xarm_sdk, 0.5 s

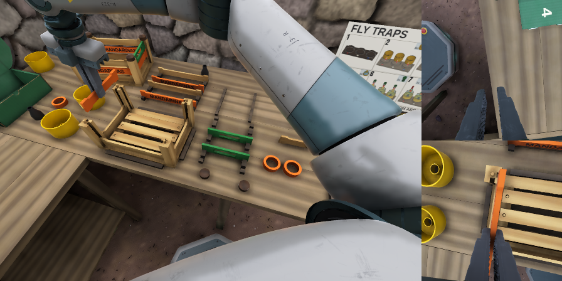R 659 168 189, 10 12 -99, -56 -81 -16, 7. L 381 437 218, 0 0 -100, 57 82 0, 18. Base. Head -18 54. Camera 124 -19 559, 55 -19 -81, -32 -95 0
right.set_servo_cartesian([658.6, 167.6, 188.6, -171.0, -1.0, -34.7])
right.set_gripper_position(45)
left.set_servo_cartesian([381.2, 436.9, 217.9, 180.0, -0.1, 145.5])
left.set_gripper_position(120)
base.move(0.0, 0.0, 0.0)
head.move(-18.5, 54.3)

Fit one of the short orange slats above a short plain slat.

right.set_servo_cartesian([665.6, 187.3, 163.3, -170.1, -1.3, -34.7])
right.set_gripper_position(0)
left.set_servo_cartesian([381.3, 435.9, 218.3, 180.0, -0.1, 145.5])
base.move(-0.1, 0.0, 0.0)
